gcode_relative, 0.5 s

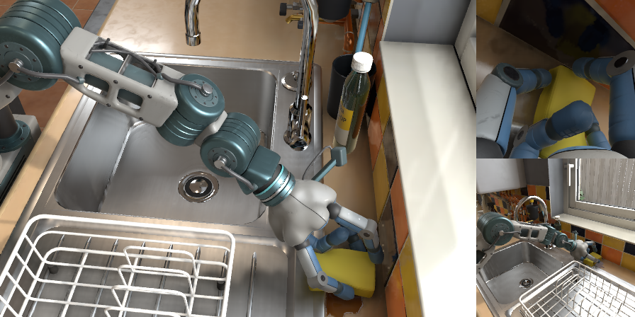R 170 825 22, 24 74 -63, 96 -29 3, 55, tips 0 -20 159, 39 0 158, 0 54 158, 24 0 97. Camera 588 696 669, -68 -8 -73, -11 99 0

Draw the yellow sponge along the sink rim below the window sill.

G91 G1 X59.0 Y-1.3 Z-0.1 A0.0 B0.0 C0.0 S39.9
